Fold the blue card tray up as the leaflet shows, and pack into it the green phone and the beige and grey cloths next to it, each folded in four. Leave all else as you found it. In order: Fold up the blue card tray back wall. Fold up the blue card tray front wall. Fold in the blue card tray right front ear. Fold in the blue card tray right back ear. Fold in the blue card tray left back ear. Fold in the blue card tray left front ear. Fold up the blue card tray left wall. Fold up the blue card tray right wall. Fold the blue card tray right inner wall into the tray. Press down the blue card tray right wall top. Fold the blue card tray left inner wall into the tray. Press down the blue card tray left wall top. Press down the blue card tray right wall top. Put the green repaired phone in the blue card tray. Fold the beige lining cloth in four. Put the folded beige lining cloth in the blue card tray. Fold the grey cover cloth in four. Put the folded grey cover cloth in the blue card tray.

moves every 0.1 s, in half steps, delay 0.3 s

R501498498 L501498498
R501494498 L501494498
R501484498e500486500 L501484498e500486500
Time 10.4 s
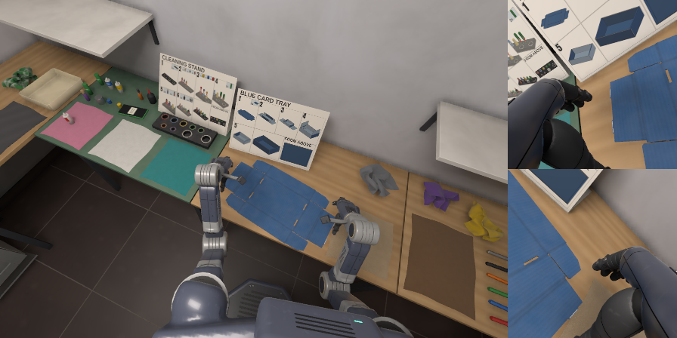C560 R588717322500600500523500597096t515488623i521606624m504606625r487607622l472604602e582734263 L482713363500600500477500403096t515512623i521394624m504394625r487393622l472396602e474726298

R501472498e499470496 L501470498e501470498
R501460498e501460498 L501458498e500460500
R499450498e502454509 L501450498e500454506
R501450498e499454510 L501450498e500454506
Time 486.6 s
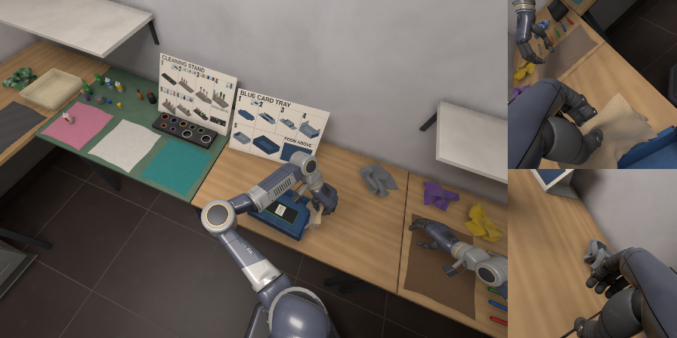C560 R662715304495598520473479594040t515520624i521574625m504574625r488575622l473576609e699647200 L569704325502600498413503549000t516456622i521441625m504442625r487446622l472443609e483660301

L475502513501512502500
L470506518503516503500
L472512517503516503500e507502506
L476520511501514502500e505502504
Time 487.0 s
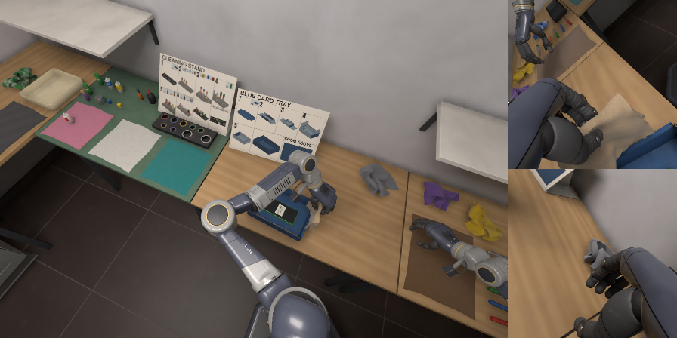C560 R662715304495598520473479594040t515520624i521574625m504574625r488575622l473576609e699647200 L567704326502600498414503551000t516456622i521441625m504442625r487446622l472443609e483661301

L481532507501512502500e505508504
L486542504499510502500
L489546503500508500500
L488546505500506500500
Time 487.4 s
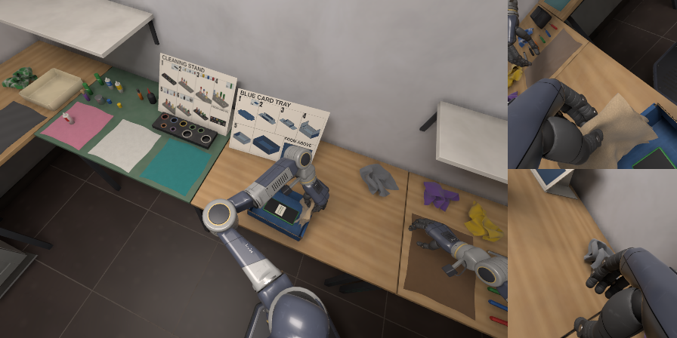C560 R662715304495598520473479594040t515520624i521574625m504574625r488575622l473576609e699648200 L561708330500600499421500562000t516456622i521441625m504442625r487446622l472443609e484662302

L481540507
L474534509499500498500e495518494
L469528514497498495500e492516491
L468526517497496495500e495516494
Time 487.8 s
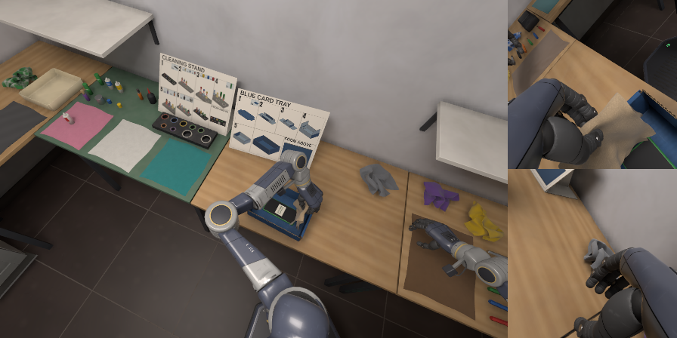C560 R662715304495598520473479594040t515520624i521574625m504574625r488575622l473576609e699648199 L558718331499600499425500566000t516456622i521441625m504442625r487446622l472443609e484668301

L467526519499496498500e495512494
L465524519499496498500
L463522518497496497500
L464522516497496497500
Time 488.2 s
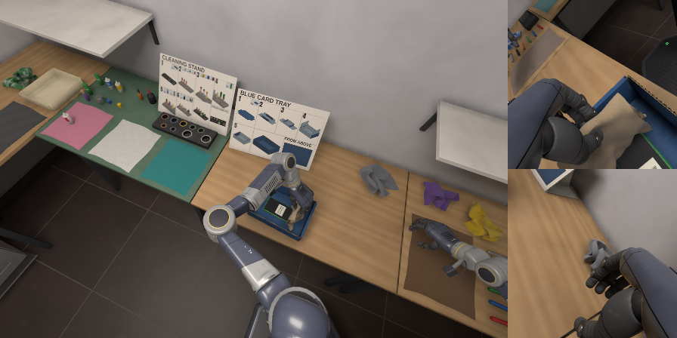C560 R661715304495598520473479594040t515520624i521574625m504574625r488575622l473576609e699647200 L551725335502600497424504564000t516456622i521441625m504442625r487446622l472443609e482671300

L466526517497494497500
L466526517497494497500
L466528517497496495500
L468528515497496495500e504512499
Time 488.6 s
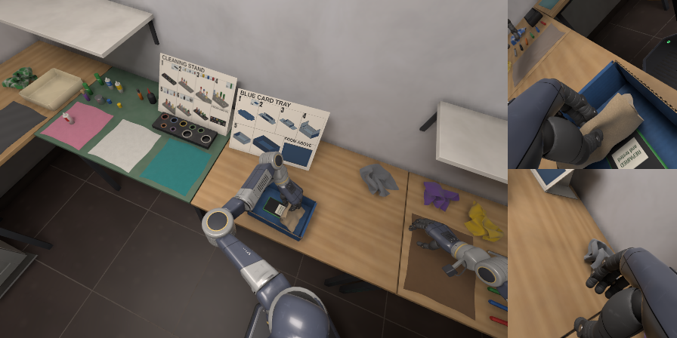C560 R662715304495598520473479594040t515520624i521574625m504574625r488575622l473576609e699647200 L545729339505600495422507562000t516456622i521441625m504442625r487446622l472443609e482674298

L473528513497496495500e507506504
L476524511499496498500e509510505
L483518507e509512505
L491514503500500500500e509508505
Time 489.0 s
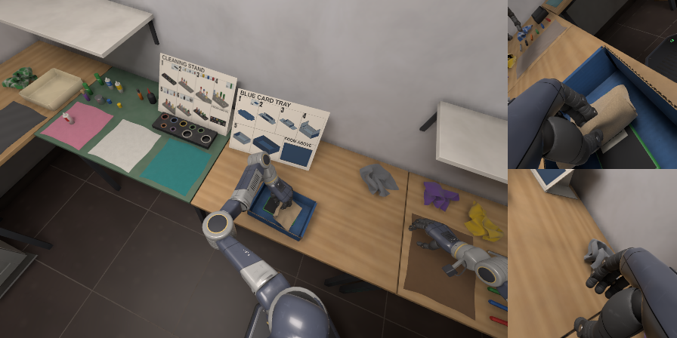C560 R661715304495598520473479594040t515520624i521574625m504574625r488575622l473576609e699647200 L536737343509599492420512558000t516456622i521441625m504442625r487446622l472443609e482678298

L494506500e507504506
Le503500503
hold
hold
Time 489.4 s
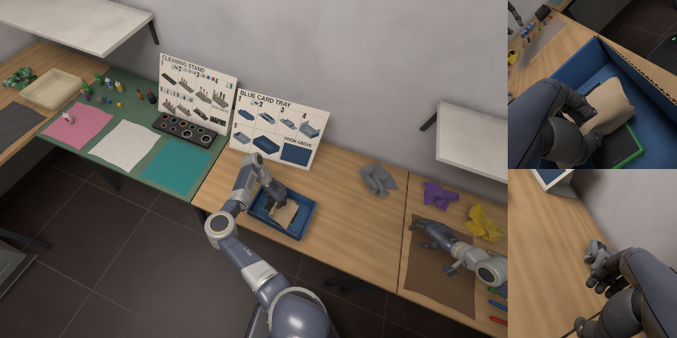C560 R661715304495598520473479594040t515520624i521574625m504574625r488575622l473576609e699647200 L533741345510599492419513557000t516456622i521441625m504442625r487446622l472443609e483680298

L501500498
hold
L502500499
hold
hold
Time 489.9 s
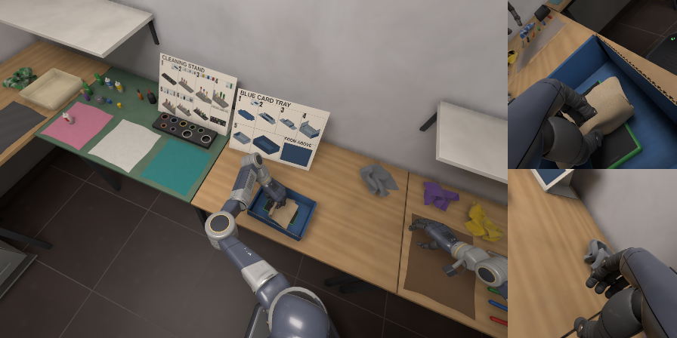C560 R662715304495598520473479594040t515520624i521574625m504574625r488575622l473576609e699647200 L533741345510599492419513558000t516456622i521441625m504442625r487446622l472443609e483680298

L501498498
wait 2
L498500499494496492500
L496502501490492484500
L493504502491490483500
L494504500490492484500t501489496
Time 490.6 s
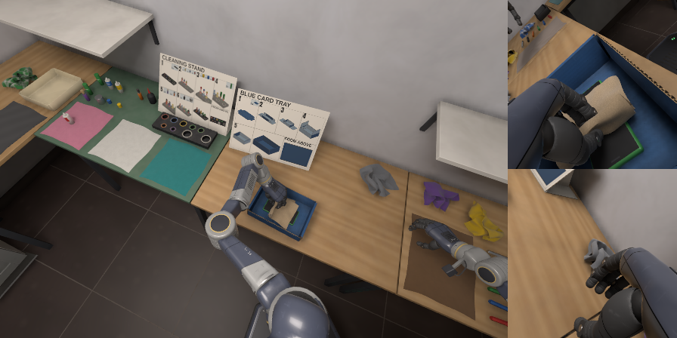C560 R662715304495598520473479594040t515520624i521574625m504574625r488575622l473576609e699647200 L533741345511599491419514557000t516456622i521441625m504442625r487446622l472443609e484681298

L496502501497496495500t500494498i500507498m500502499r500498500l500499500
L496500501506498508500t499505501i500501499m500498500r500494500l500494500
L494498500509500513500t499518502i500490500m500489500r500490500l500488500
L496496499509500513500t499513503i500496501m500495501r500493500l500493500
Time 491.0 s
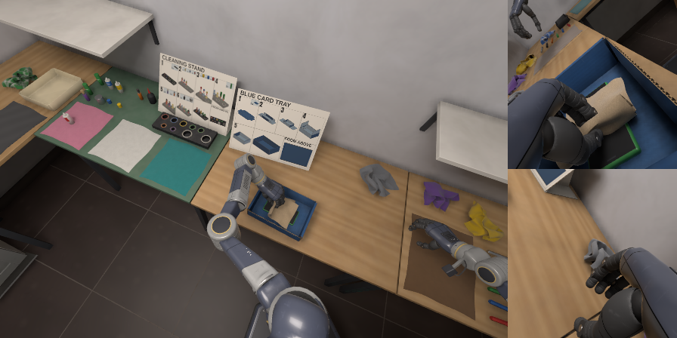C560 R661715304495598520473479594040t515520624i521574625m504574625r488575622l473576609e699647200 L533742345523596485418528550000t516456622i521441625m504442625r487446622l472443609e485684298

L498496501507500512500t500517502i500488501m500489501r500491500l501489500e492484498
L498498501507500512500t500506500i500497500m500497500l501496500
L498498499507500511500t500511500i500489500m500489500r500490500l501489500
L499496498507500511500t500501500i500499500m500499500r500496500l500498500
